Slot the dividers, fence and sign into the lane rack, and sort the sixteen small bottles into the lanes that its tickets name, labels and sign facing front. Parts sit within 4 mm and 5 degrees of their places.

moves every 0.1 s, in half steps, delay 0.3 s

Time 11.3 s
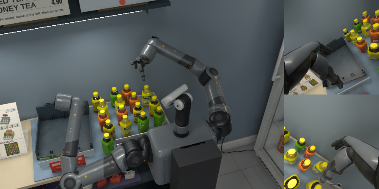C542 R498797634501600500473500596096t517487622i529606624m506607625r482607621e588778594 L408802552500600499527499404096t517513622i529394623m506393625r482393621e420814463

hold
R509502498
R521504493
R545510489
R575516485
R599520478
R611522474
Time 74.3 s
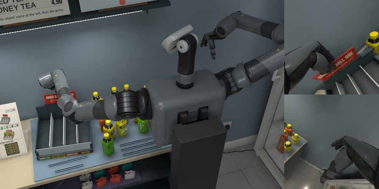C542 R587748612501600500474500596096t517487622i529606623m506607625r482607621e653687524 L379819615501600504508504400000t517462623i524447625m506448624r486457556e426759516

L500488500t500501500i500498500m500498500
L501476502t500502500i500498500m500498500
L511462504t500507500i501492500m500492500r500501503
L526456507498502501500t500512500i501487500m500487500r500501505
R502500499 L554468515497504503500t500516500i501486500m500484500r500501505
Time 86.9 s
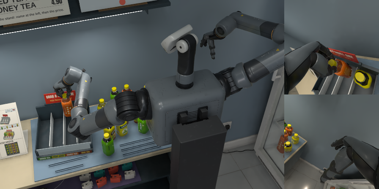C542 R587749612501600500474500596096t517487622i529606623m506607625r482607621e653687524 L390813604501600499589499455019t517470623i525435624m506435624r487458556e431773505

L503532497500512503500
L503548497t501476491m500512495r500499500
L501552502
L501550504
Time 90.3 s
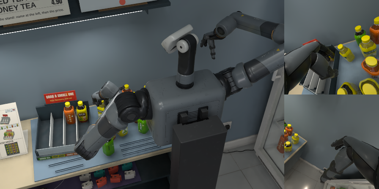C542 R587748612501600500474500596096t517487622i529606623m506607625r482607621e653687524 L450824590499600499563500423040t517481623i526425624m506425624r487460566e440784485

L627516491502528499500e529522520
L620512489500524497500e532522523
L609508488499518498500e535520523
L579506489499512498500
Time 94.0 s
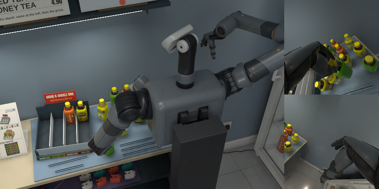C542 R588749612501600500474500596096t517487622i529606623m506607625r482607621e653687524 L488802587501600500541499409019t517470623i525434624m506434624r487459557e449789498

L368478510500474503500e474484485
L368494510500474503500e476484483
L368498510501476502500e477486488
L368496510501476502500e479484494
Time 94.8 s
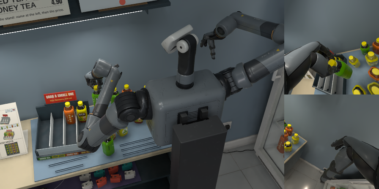C542 R587749612501600500474500596096t517487622i529606623m506607625r482607621e653687524 L435789591501600499568498427019t517470623i525434624m506434624r487458557e440783496

L368498510501476502500t502477492r500499500e475472523
L368502510501478502500
L368510510501482502500
L371528510501484502500
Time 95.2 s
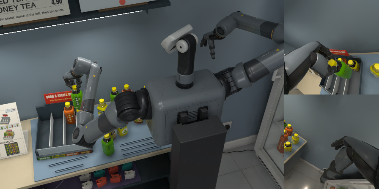C542 R587749612501600500474500596096t517487622i529606623m506607625r482607621e653687524 L406789594501600499581498441019t517470623i525434624m506434624r487458557e435778498

L377548511501486504500
L390564511501490504500
L405572508500494503500
L431570505
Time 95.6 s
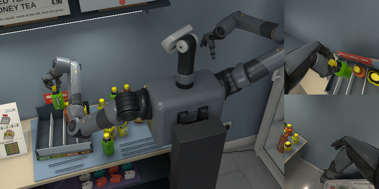C542 R587749612501600500474500596096t517487622i529606623m506607625r482607621e653687524 L375794596502600499589498454019t517470623i525435624m506435624r486457557e430770507

L454560504
L476542502503500503500
L488522502
L497508500
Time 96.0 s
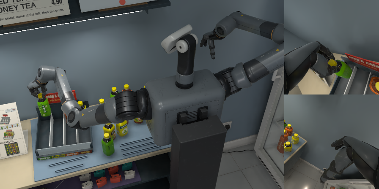C542 R587749612501600500474500596096t517487622i529606623m506607625r482607621e653687524 L357808597502600499591497458019t517470623i525435624m506435624r486457557e430767514

hold
hold
hold
L504514499501502504500
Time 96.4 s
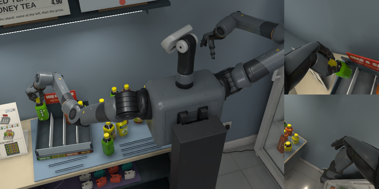C542 R587749612501600500474500596096t517487622i529606623m506607625r482607621e653687524 L354815598501600499591499458019t517470623i525435624m506435624r486457557e431766516

L507532499501504507500
L506548501
L503550503501502502500
L501548504
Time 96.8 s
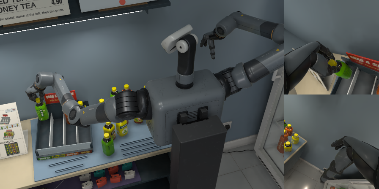C542 R587749612501600500474500596096t517487622i529606623m506607625r482607621e653687524 L354816598500600500590500457019t517470623i525435624m506435624r486457557e431767516

L499542506
L501532504
L501520502
L502508499
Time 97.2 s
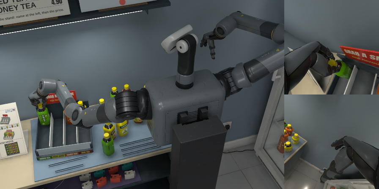C542 R587749612501600500474500596096t517487622i529606623m506607625r482607621e653687524 L354827598498600500590502456019t517470623i525435624m506435624r486457557e434769518

L502502499
hold
hold
L500504500t502483495i499510497m500510496
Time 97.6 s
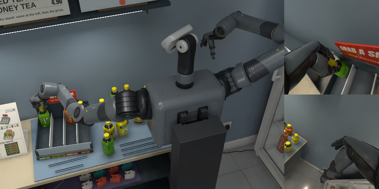C542 R587749612501600500474500596096t517487622i529606623m506607625r482607621e653687524 L354832599498600500590502456019t517470623i525435624m506435624r486457557e435769521

L500506500t501494499i500503499m500503499
Lt500501500i500499500m500499500
L502502499t500501500i500499500
L500492500t500502500i500498500m500498500
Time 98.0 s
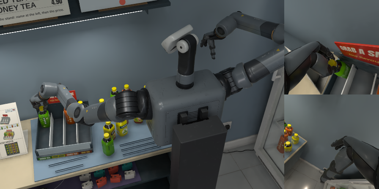C542 R587749612501600500474500596096t517487622i529606623m506607625r482607621e653687524 L354832599498600501590502456019t517470623i525435624m506435624r486457557e435769521

L499480498t500502500i500498500m500498500
L502462490t500506500i501495500m500495500r500501501
L512452483t500508500i501493500m500493500r500501505
L538460474r500501505e489522439
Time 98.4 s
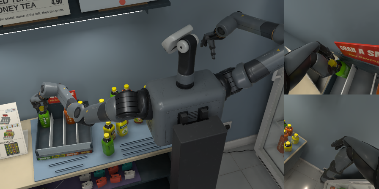C542 R587749612501600500474500596096t517487622i529606623m506607625r482607621e653687524 L354831599498600500590502456025t517473623i525432625m506432625r486457557e435769520

L568476472499502498500r500501505e500532428
L594490488499504498500r500501505e512536439
L610498508499506498500r500501504
L618502524499512498500
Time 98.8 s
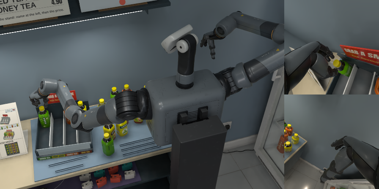C542 R587749612501600500474500596096t517487622i529606623m506607625r482607621e653687524 L360823595498600500590502456039t517480623i526425625m506425625r487459561e433774507

L618502533499516498500r500500501
L616504537497518497500r500500501
L614506538497520497500
L614508538499522498500
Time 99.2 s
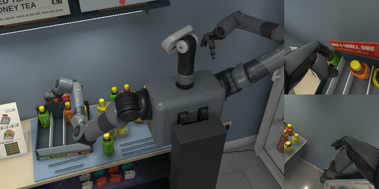C542 R587749612501600500474500596096t517487622i529606623m506607625r482607621e653687524 L383822597498600500586502450040t517481623i526425625m506425625r487460566e438781500

L614514538499524498500e520514509
L613516536499522498500e521512513
L611518538500520497500e527514517
L608516533500516497500e531514519
